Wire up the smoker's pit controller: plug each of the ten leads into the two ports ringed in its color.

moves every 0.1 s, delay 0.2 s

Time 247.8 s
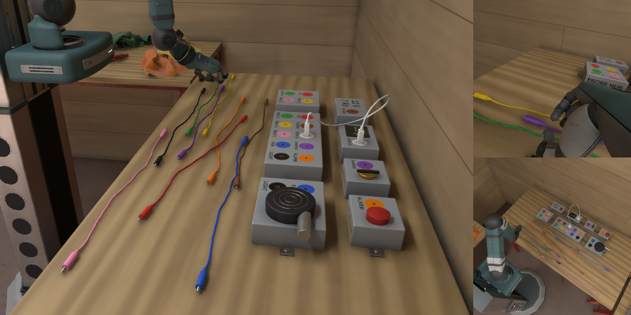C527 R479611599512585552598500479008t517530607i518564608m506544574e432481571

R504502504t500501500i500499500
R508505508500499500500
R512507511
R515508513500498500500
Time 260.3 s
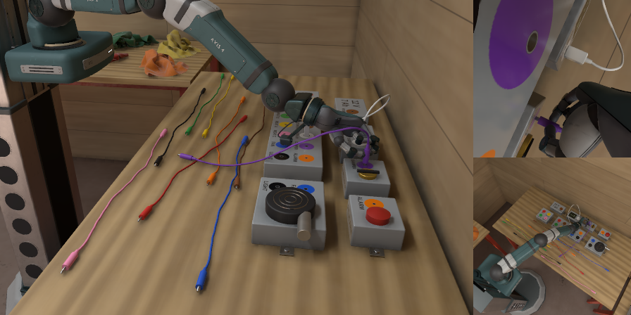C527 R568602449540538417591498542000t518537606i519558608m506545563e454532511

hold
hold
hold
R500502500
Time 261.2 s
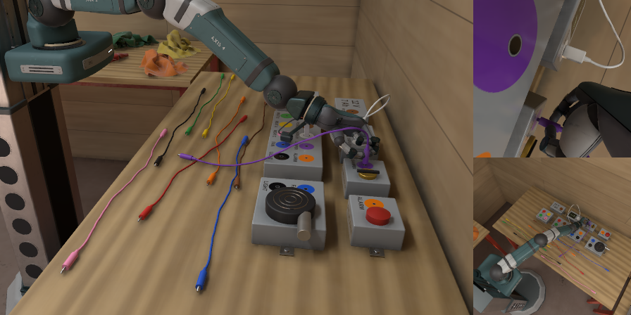C527 R568603449538543418591498541000t517537606i518558608m506545563e454533511

R499506499i503487492
R501506499
hold
R500505500
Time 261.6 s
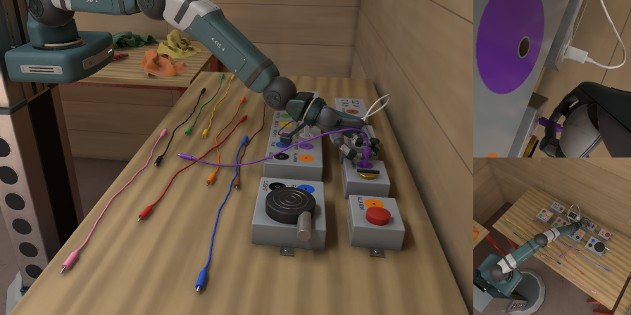C527 R568604449538543418591498541000t517537606i518558608m506545563e454533511

hold
R500505500
hold
hold
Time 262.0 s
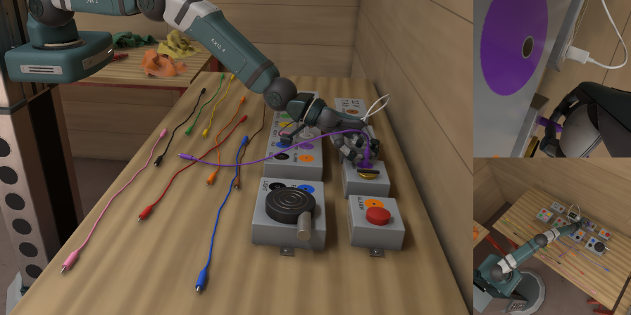C527 R568604449538543418591498541000t517537606i518558608m506545563e454534511

R500503500
R500501500t502510494i502490494
Rt501504498i501496498
Rt500499500i500501500
Rt500497501i500503500
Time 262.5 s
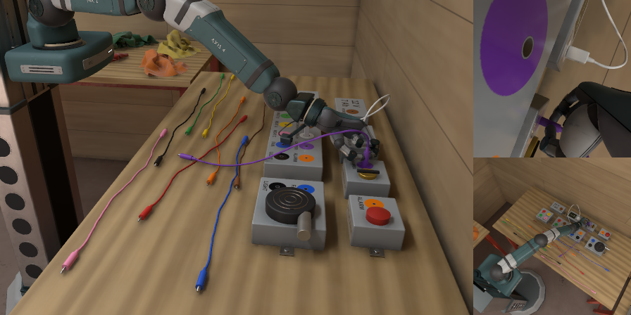C527 R568604449538544418591498541000t517537606i518558608m506545563e454534511

Rt500495501i499505500
Rt500492500i499507499m500499505
Rt500494500i499505500m500498507
Rt500497500i500502500m500498507
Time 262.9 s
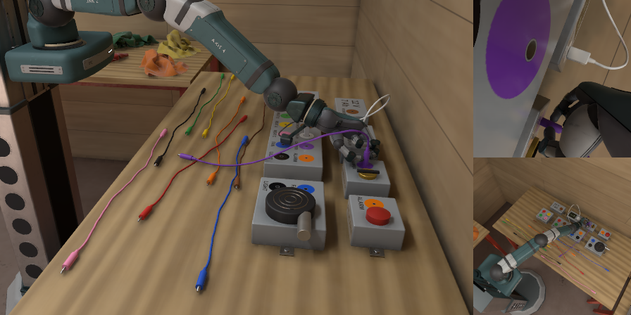C527 R568605449538544418591498541005t517533607i518562608m506545563e454534511

Rm500500506
R499497499m500500504
R499495500m500500503
R500495500
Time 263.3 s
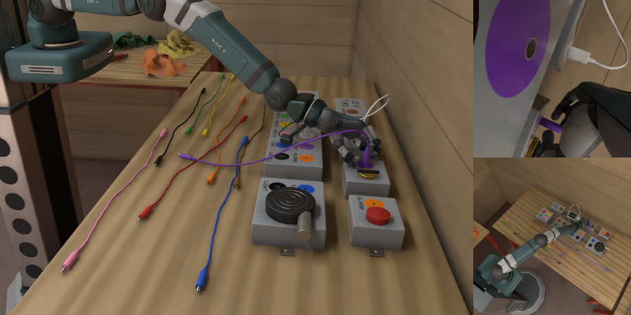C527 R568605449538544418591498541010t517529606i518565608m506543572e454534511

R501498501
hold
hold
R500497500501500500500
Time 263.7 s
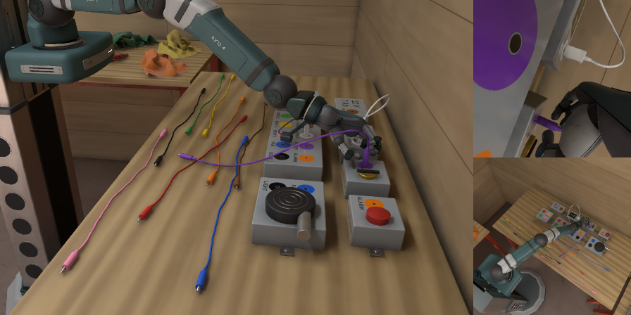C527 R568603449538544418591498541010t517529606i518565608m506543574e454532511

R501494500501500501500
R502491500501500502500
R503490500501500502500
R503492500502500502500
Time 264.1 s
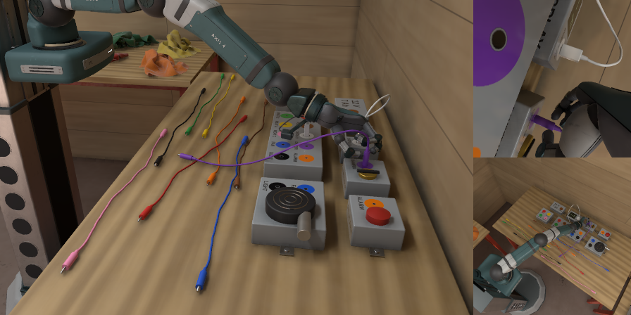C527 R568602449537545419591499541010t517529606i518565608m506543574e454532511

R502494500
R501496500
hold
hold
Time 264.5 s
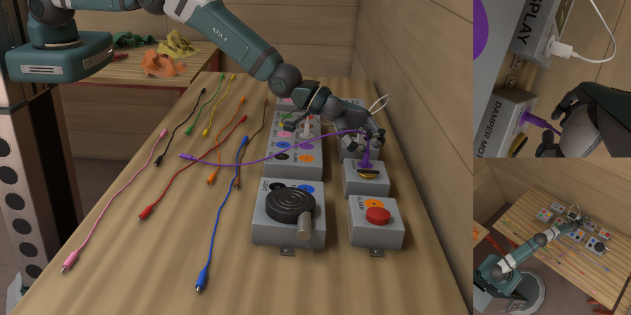C527 R569599449536547419591500541010t517529606i518565608m506543574e454530511

Rt500505500i500495500
hold
Ri500495500
Ri500495500
Rt500501500i500495500
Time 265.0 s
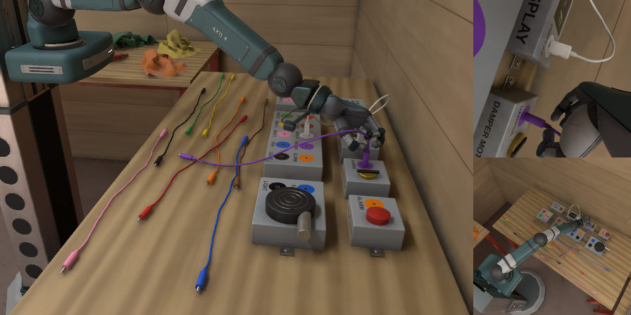C527 R569598449536547419591500541005t517532606i518562608m507543574e454530511

Rt501498500i501495500
Rt501496500i501495500
Rt500497500i501495500
Ri501495499
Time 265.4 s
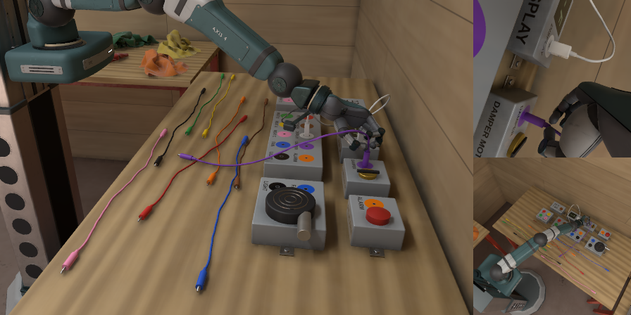C527 R569598449536547419591500541001t517533607i518556608m507543574e454530511

Ri501495499
Ri500499500
Rt500505498i500497498m500500499
Rt501510496i501493495m500500497
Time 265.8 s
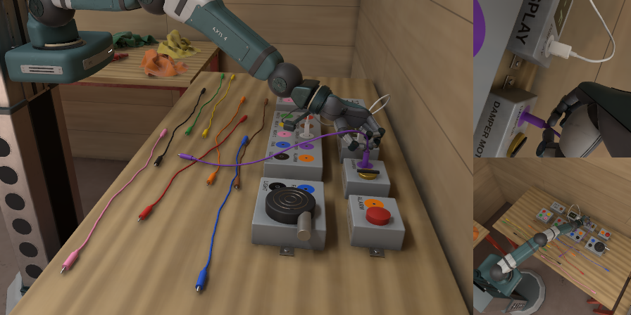C527 R569598449536547419591500541001t518531606i520550608m507543574e454530511

Rt501515493i502488491
R500501500t502514493i503487491m500500497
R499503499t502514493m500500497
R499505499t501510495i502489493m500500497
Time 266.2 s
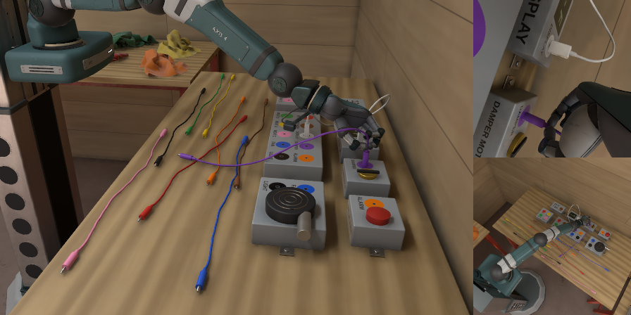C527 R569598449536547419591500541000t517535606i520550607m507543572e454530511

Rt502511494m500500497
R500507500t502513493i503487491m500500497
R499507499t502514493i503486490m500500497
R498508499m500500497
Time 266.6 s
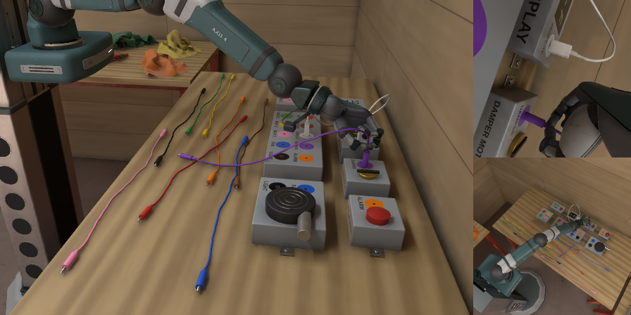C527 R569599449536547419591500541000t517535606i520550607m507543568e454531511

R499509499
R499510499m500501498
R498510498
R498511498
